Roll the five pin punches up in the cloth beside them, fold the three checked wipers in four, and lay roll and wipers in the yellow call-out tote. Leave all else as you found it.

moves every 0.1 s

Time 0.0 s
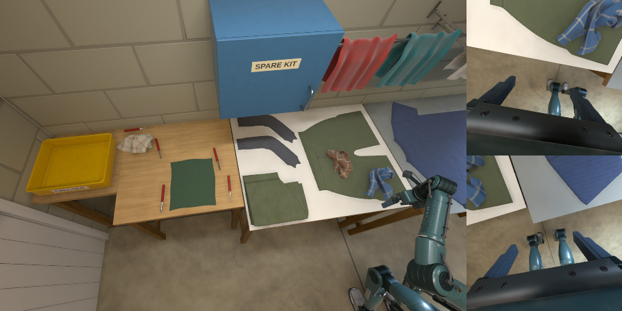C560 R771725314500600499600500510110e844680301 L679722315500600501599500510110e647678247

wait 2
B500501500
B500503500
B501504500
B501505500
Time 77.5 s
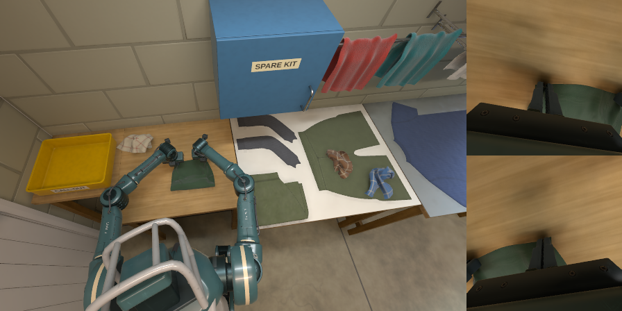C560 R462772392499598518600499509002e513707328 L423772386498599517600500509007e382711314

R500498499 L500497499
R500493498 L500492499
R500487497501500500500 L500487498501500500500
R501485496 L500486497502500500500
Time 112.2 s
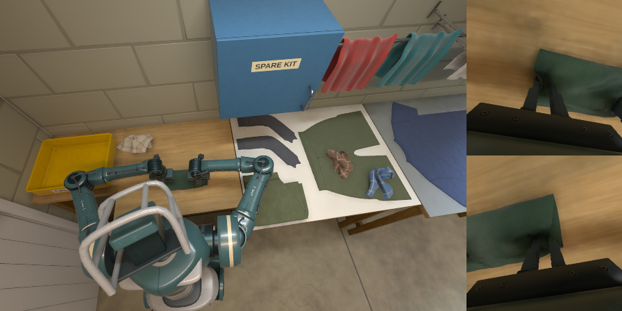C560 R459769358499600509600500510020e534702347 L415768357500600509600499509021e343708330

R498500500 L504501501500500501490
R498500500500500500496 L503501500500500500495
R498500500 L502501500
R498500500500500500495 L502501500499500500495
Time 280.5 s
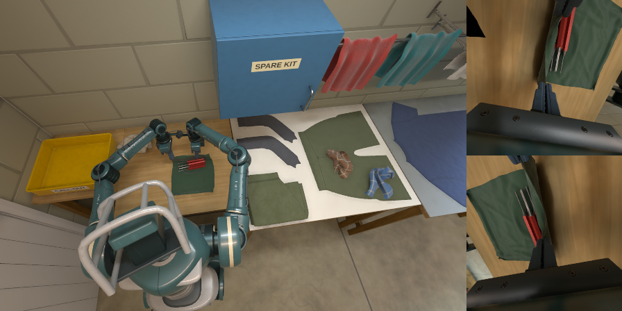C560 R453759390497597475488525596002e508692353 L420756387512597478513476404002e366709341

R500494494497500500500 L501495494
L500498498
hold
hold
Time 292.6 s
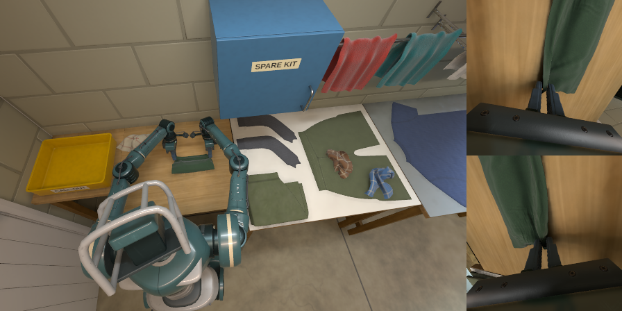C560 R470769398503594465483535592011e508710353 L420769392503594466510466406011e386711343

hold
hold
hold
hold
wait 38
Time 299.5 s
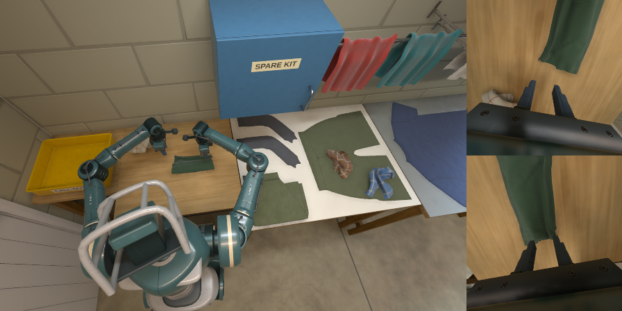C560 R465752392500600500482500598035e527700350 L412748393500600501511500401034e359699339

R500500500 B500501500
B500503500
hold
hold
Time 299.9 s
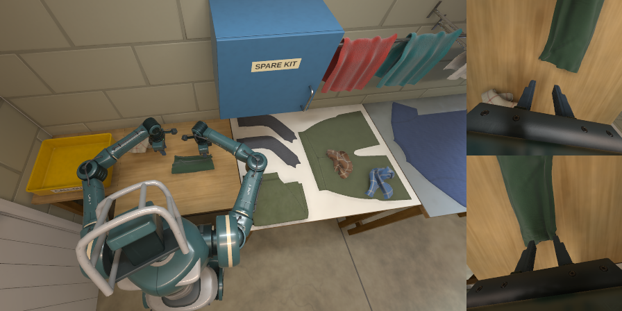C560 R464752392500600500482500598035e526700350 L411748393500600500511500401034e359699338

B500501500
B500502500
B500503500
B500504500
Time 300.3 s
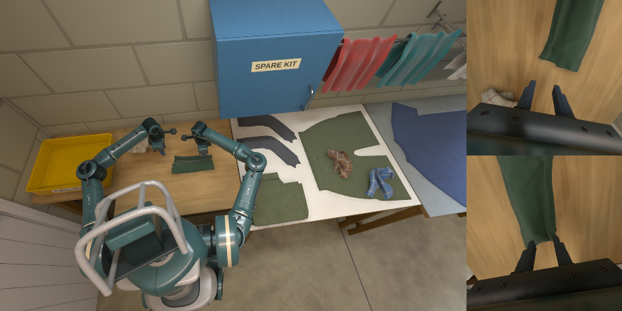C560 R463752392500600500482500598035e525700350 L410748393500600500511500401034e358699338

B500505500
B500506500
B500506500
B500507501
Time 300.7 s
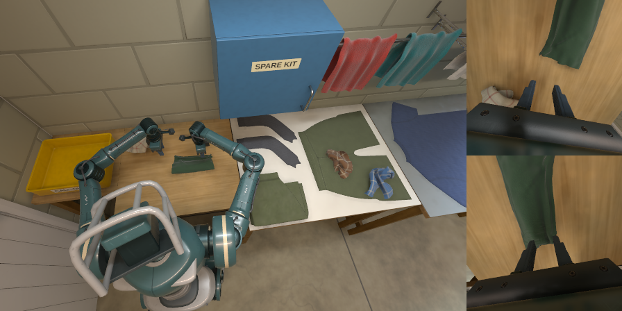C560 R460752391500600500482500598035e523700349 L407748393500600500511500401034e356699338

B500508501
B500508500
B500509500
B500509500
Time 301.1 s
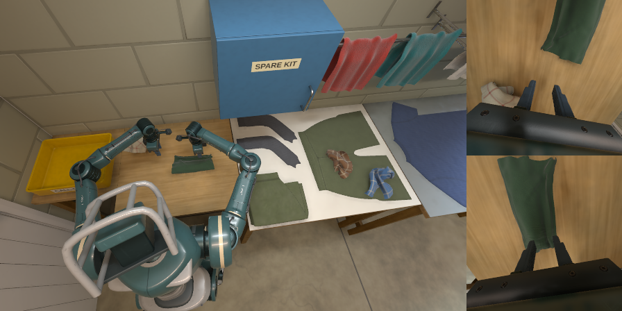C560 R456752391500600500482500598035e519700349 L404748392500600500511500401034e352699338

B500510500
B500510500
B500510501
B500510501
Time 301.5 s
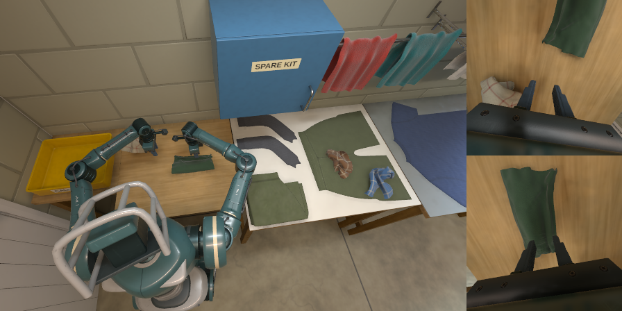C560 R452752391500600500481500598035e515700349 L399748392500600500511500401034e347699337

B500511500
B500511500
B500511500
B500510500
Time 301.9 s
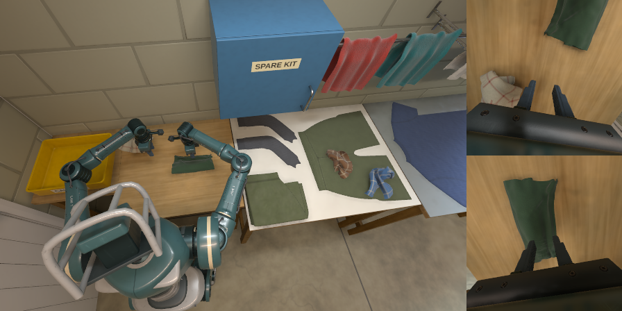C560 R447752390500600500482500598035e510700348 L394748391500600500511500401034e343699337

B500510500
B500510501
B500510501
B500509500
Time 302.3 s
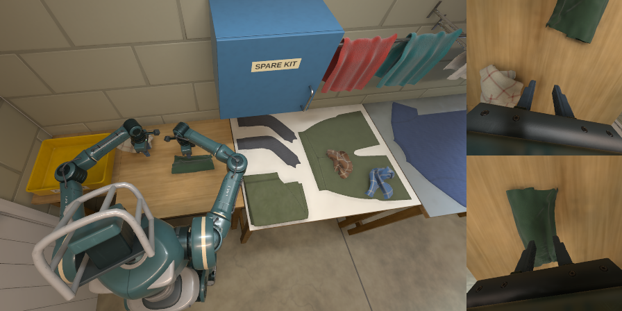C560 R442752390500600500481500598035e505700348 L390748391500600500511500401034e338699336

B500509500
B500508500
B500507500
B500506500
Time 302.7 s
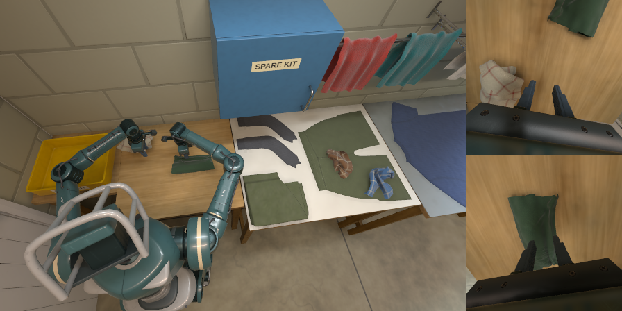C560 R439752390500600500481500598035e502700348 L386748391500600500511500401034e335699336

B500506500
B500505500
B500504500
B500503501
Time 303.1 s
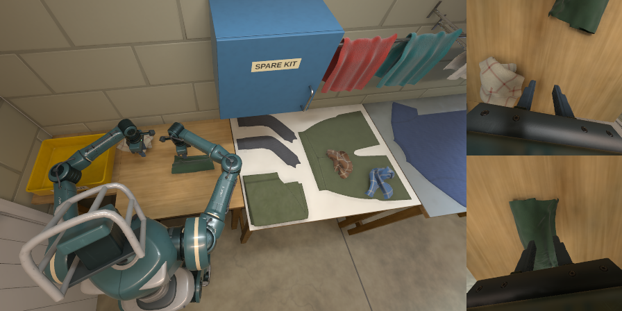C560 R437752390500600500481500598035e500700348 L384748390500600500511500401034e332699336

B500503500
hold
hold
hold
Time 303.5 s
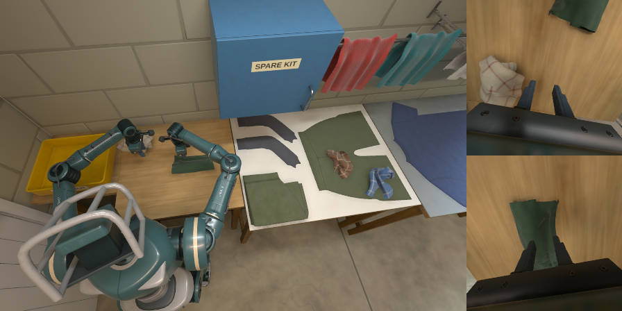C560 R437752389500600500481500598035e499700348 L384748390500600500511500401034e332699336

hold
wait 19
R499497497500487500500 L491500502
R497494495500474500500 L483500503501500500500
R496493494500470500500 L479500504
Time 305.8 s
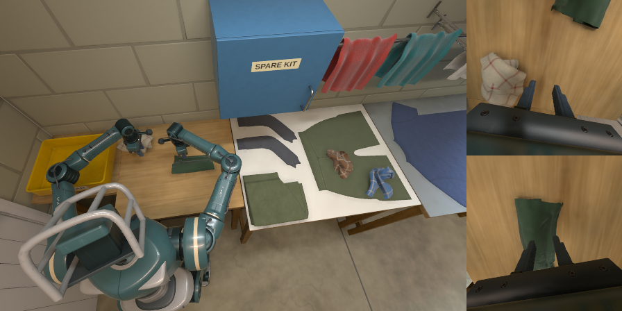C560 R436751389500600500468500595035e499699348 L381748391500600500511500401034e329700335

R496493493500469500500 L479500504501501500500
R497493493500469500500 L479500504502501500500
R497493494500468500500 L480500504
R496493494500468500500 L479500504501500501500
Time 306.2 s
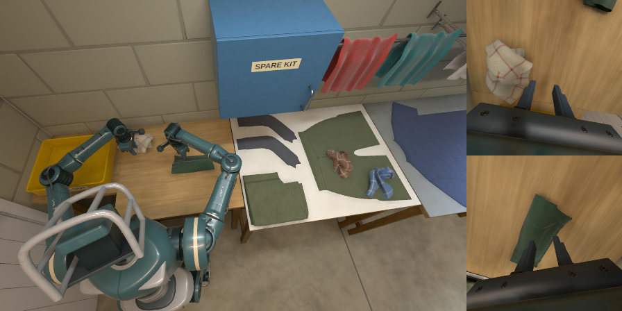C560 R434748386500600500424500565035e499698347 L371748393500600503510503401034e324700332

R496494494501469500503 L480500504501500501500
R496494494501469500500 L479500504501500500500
R497493494500469500500 L479500504501500500500
R497493493500468500500 L479500505501500500500
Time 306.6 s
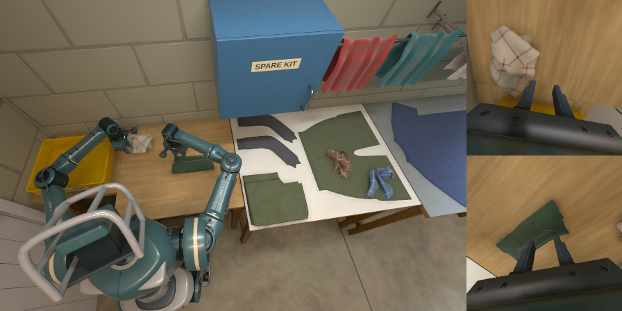C560 R433745383500600500404500529038e499697347 L363748395500600504510504401034e320700330

R497493493500468500500 L480500504502501500500
R496494494500469500500e499499500 L480500504e491497494
R496494494500469499500e498495500 L481501505
R497493493500468499500 L482502508501500500500
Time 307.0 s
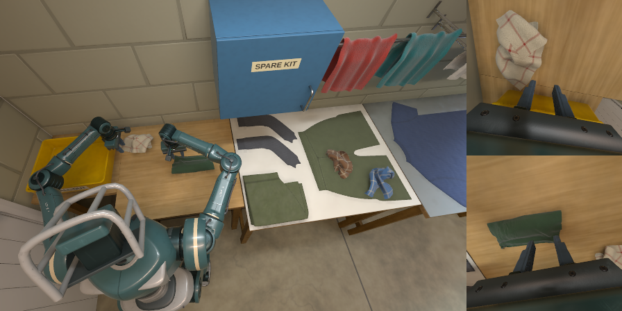C560 R431742380500600500403500476038e498696347 L353748397500600506509506401034e317700328

R496493493500469500500 L485505511
R496493494500469500500 L487506513501500501500
R497494494500468500500 L488506514
R497494494500469500500 L487506514501500500500
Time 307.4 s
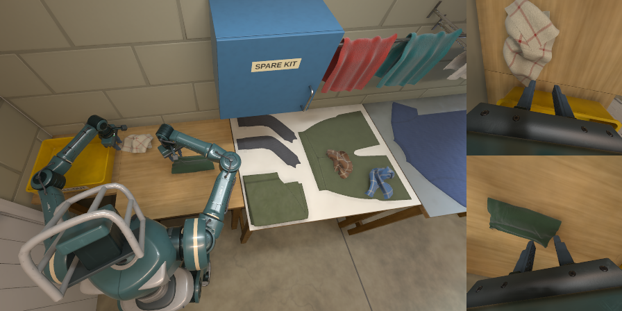C560 R430739377500600500426500433038e498695348 L347751403499600507509508401034e318701329

R496493494500469500500 L487506514
R496493493500469500500 L488506513502500500500
R497494493500469500503 L487506513
R497493494500469500500 L487506513
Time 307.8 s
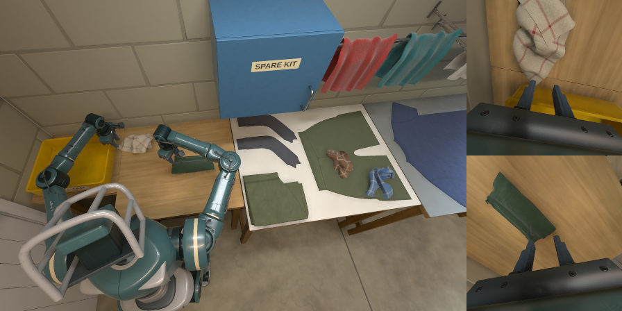C560 R428736374500600500464500407041e497694348 L341753408499600509509509401034e321702331

R497493495500471500500 L488506513501500500500
R498496497500482500500 L492504508
R499499499500494500500
hold
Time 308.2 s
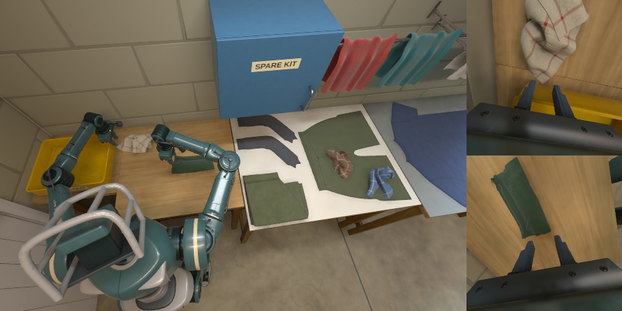C560 R427734373500600500492500400041e497694348 L337755412499599510509510401034e324703332

hold
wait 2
L500499500
hold
hold
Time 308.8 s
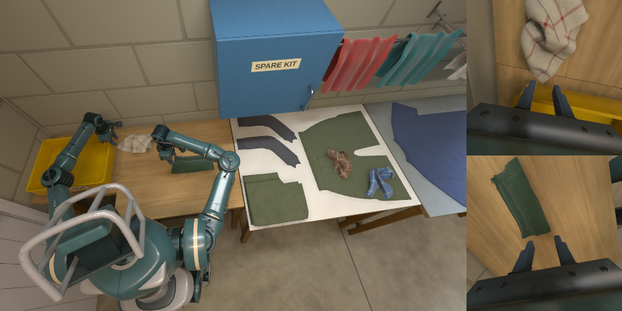C560 R427734373500600500492500400041e497694348 L337755412499599510509510401034e324703332

hold
L499513503498500500504
L498526506497500500500
R500501500 L499526505497500500500
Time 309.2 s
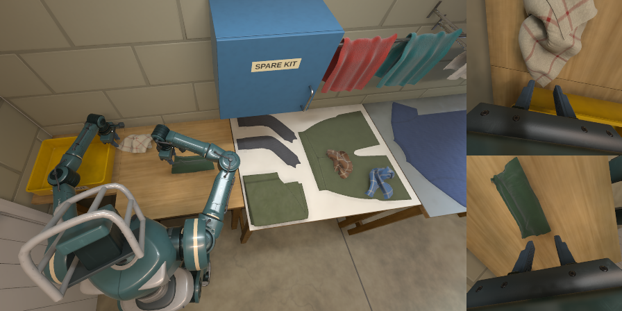C560 R427734373500600500492500400041e497694348 L337762413499600507509507401038e328705334

L499519503
L499516502
L499515502
L499512501
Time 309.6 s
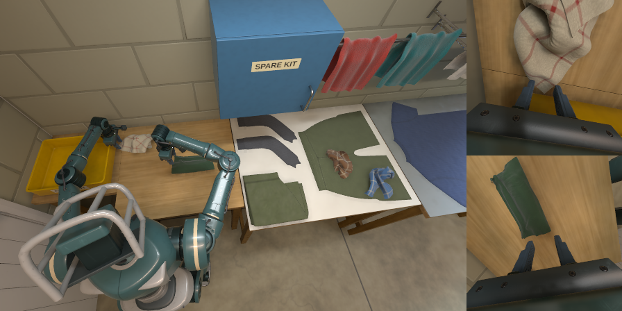C560 R427735373500600500492500400041e497694348 L336769414499600506509506401038e332709336

L500509500
L500507500
L500506500
hold
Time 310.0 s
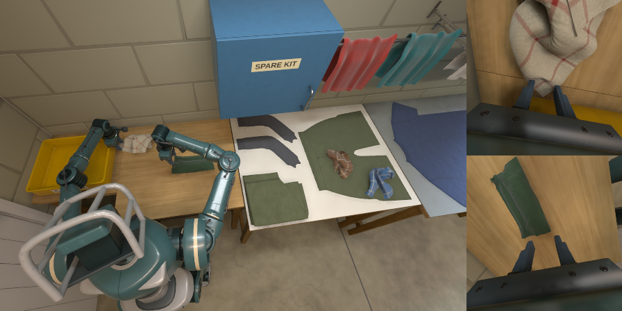C560 R427735373500600500492500400041e497694348 L336772414499600506509507401038e332711336

hold
L500500500500500499493
hold
hold
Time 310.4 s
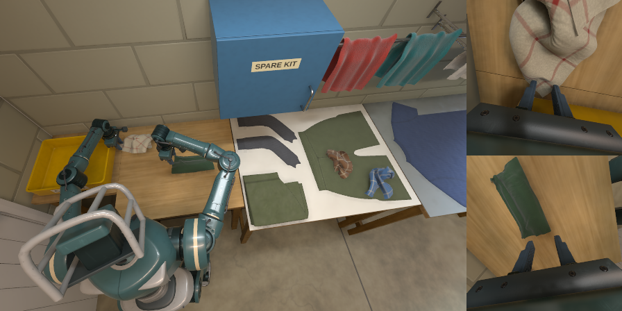C560 R427735373500600500492500400041e497694348 L336772414500600507509507401031e332711336

hold
L500500500500500501495
hold
hold
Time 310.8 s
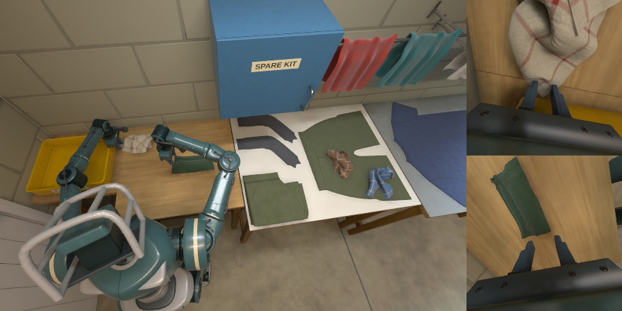C560 R427735373500600500492500400041e497694348 L336772414499600507509507401026e332711336

hold
L500500500500500499494
hold
L500501500
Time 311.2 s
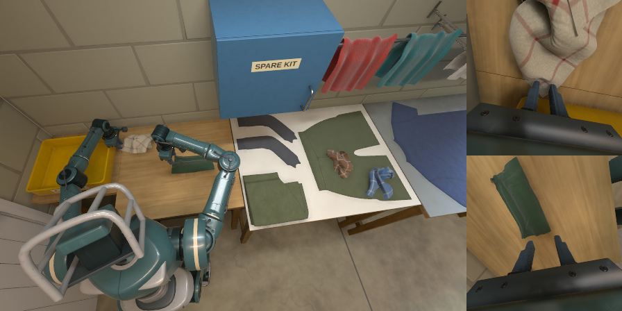C560 R427734373500600500492500400041e497694348 L337772414500600507509507401020e332711336

L500501500500500500494
hold
hold
hold
L500500500500500501495
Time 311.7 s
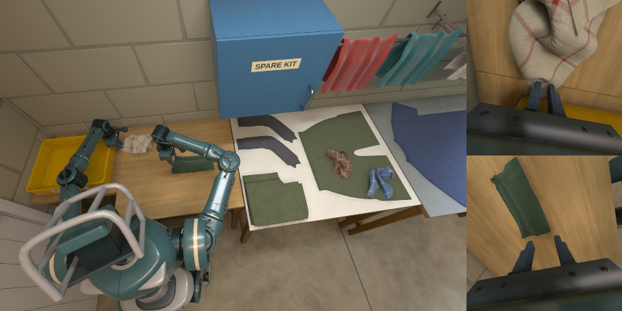C560 R427734373500600500492500400041e497694348 L337772414500600507509507401010e332711336

hold
hold
hold
L500500500500500499497
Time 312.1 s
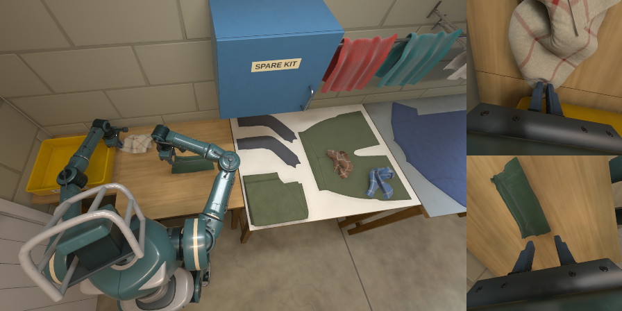C560 R427734373500600500492500400041e497694348 L337772414499600507509507401004e332711336

hold
L500501500500500500506
hold
hold
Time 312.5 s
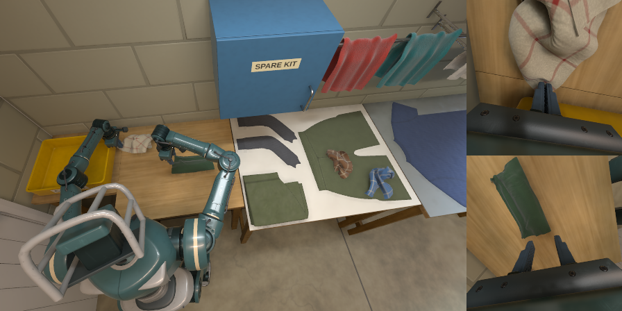C560 R427735373500600500492500400041e497694348 L337772414499600507509507401003e332711336

L500500500500500500495
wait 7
L500501500
hold
L502501500
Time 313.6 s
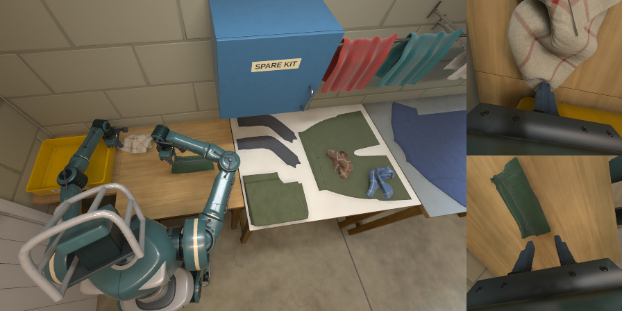C560 R427734373500600500492500400041e497694348 L337772414499600507509507401000e332711336

L505501500
L506501499
L506501499e498497498
L506501499
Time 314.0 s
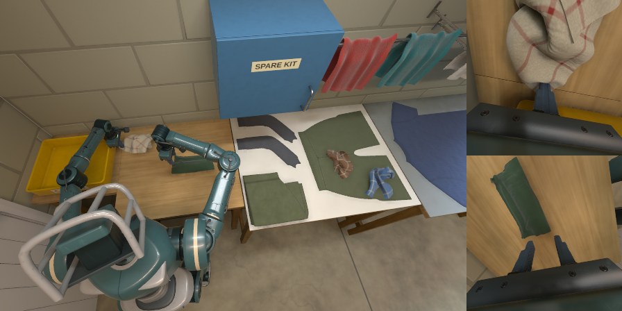C560 R427734373500600500492500400041e497694348 L339772414499600507509507401000e332711335

L506500499500500500514
L504496499
L499491500500499500521
L496492500
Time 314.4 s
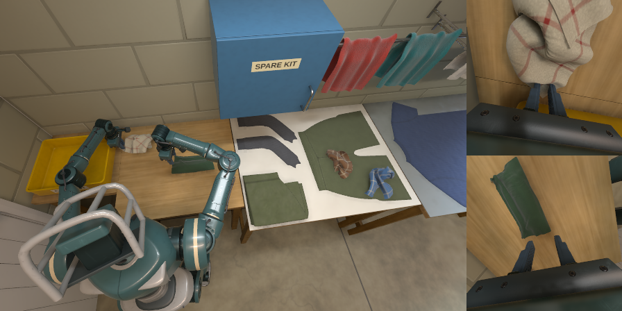C560 R427735373500600500492500400041e497694348 L340770414499600507509507401021e331710335

L495496499500500500513
L494499499
L494500500
L496502500
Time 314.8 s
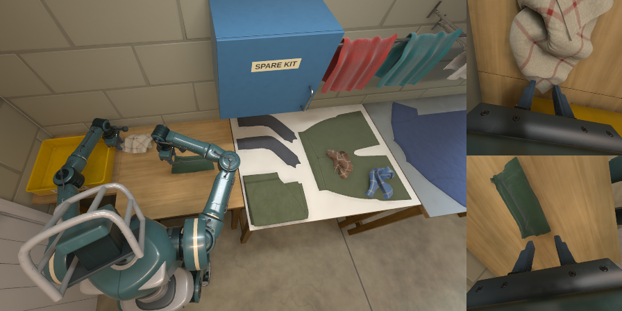C560 R427735373500600500492500400041e497694348 L338769413499600507509507401034e330709335

L499505500
L500507500
L500506500
L500503500
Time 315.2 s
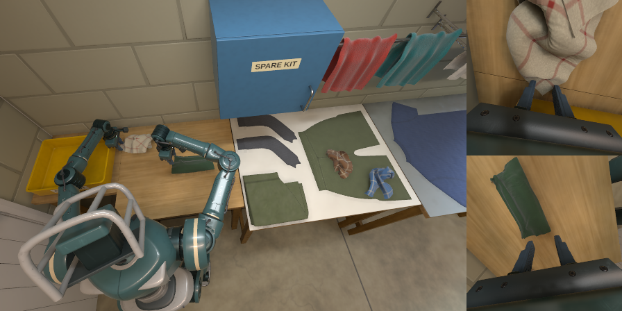C560 R427735373500600500492500400041e497694348 L337772413499600507509507401034e331710335

L500501500
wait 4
L500501500
hold
hold
L500502500500500500496
hold
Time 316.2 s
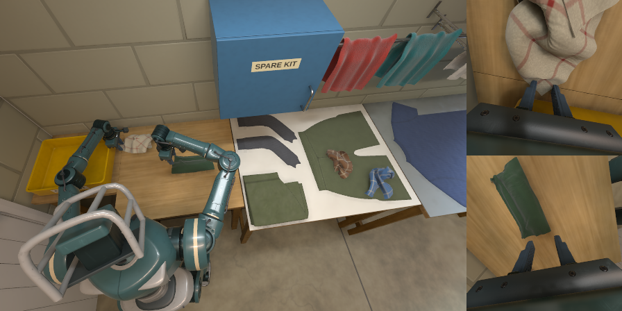C560 R427734373500600500492500400041e497694348 L337772413499600507510507401030e331710335

L500502500500500500496
hold
L499502500500500500495
hold
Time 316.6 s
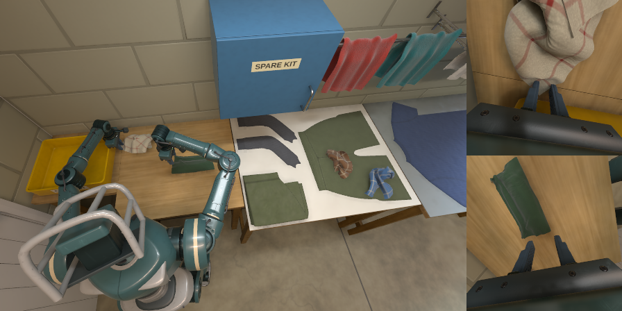C560 R427734373500600500492500400041e497694348 L337772413500600506509506401021e331711335

hold
hold
L500502501501500500496
hold
L500502500500500500495
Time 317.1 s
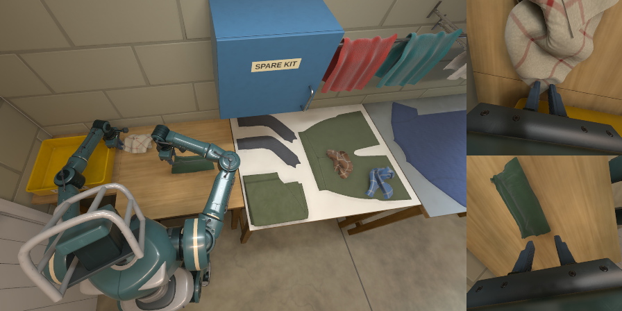C560 R427734373500600500492500400041e497694348 L338772413500600507509507401017e330711335

hold
L499502500500500500497
hold
L500502500500500501497
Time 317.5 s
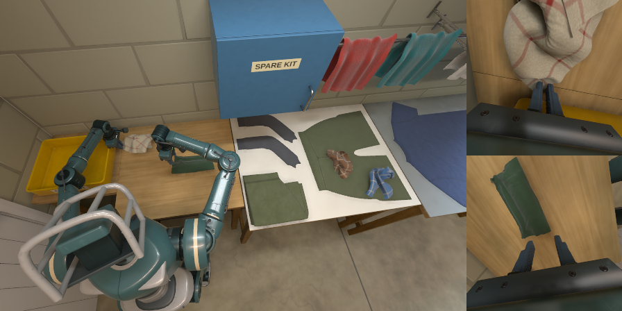C560 R427734373500600500492500400041e497694348 L337772413500600507509507401004e330711335

hold
L500502501500500500506
hold
L500502500500500500495
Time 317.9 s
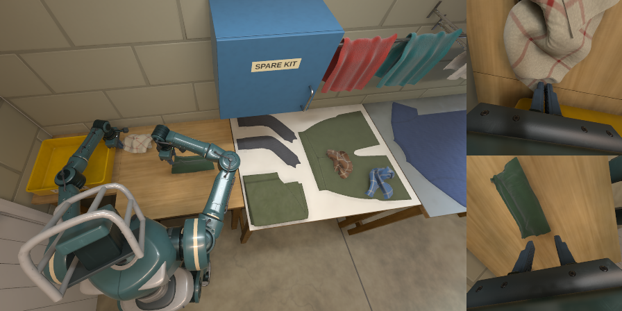C560 R427734373500600500492500400041e497694348 L337772413499600507509507401005e331711335

hold
hold
hold
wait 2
L502502494
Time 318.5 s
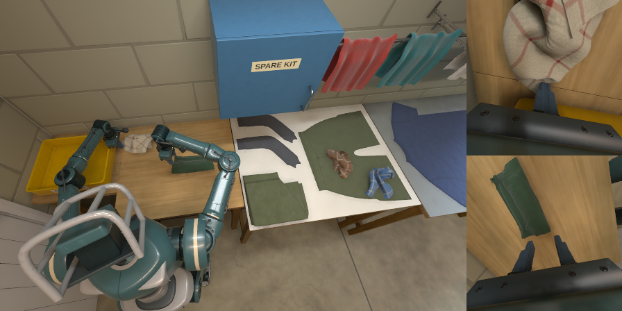C560 R427734373500600500492500400041e497694348 L338772413499600507509507401000e330711335

L505502489
L507502486499500500500
L507502486
L507502486499500500500
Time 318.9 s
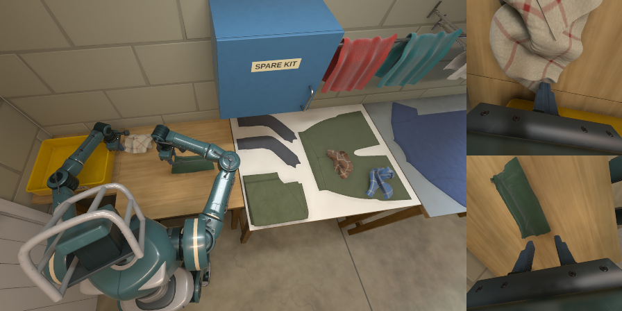C560 R427734373500600500492500400041e497694348 L340772408499600507509507401000e323711331

L507502485
L507502486498500500500
L507502486
L507502486e491497495
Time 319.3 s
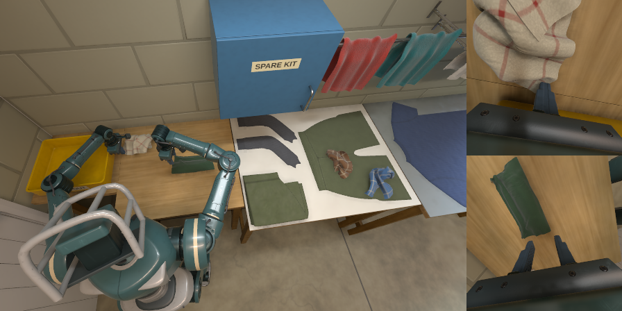C560 R427734373500600500492500400041e497694348 L343772402499600505509505401000e319711328

L507502486
L506502486499500500500
L507502486
L507502486
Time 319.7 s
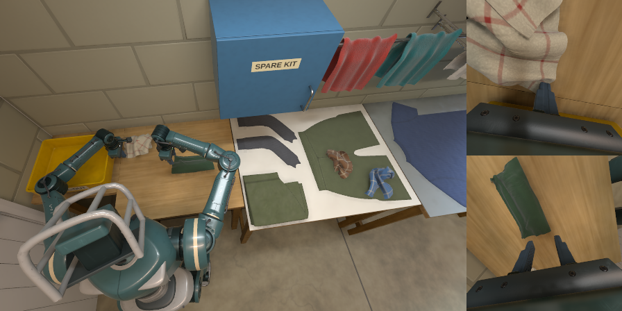C560 R427735373500600500492500400041e497694348 L346772397500600505509505401000e315710326

L506500486498500500510
L503493491496500500500
L502484497496500499522
L503478499
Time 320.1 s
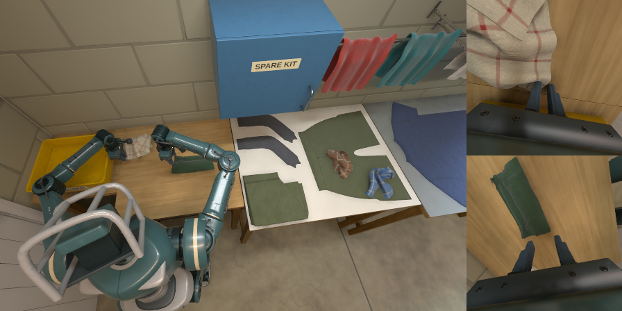C560 R427735373500600500492500400041e497694348 L348769393500600501509501400018e314709325

L504479497499500500516
L504479497
L504481497
L503487498
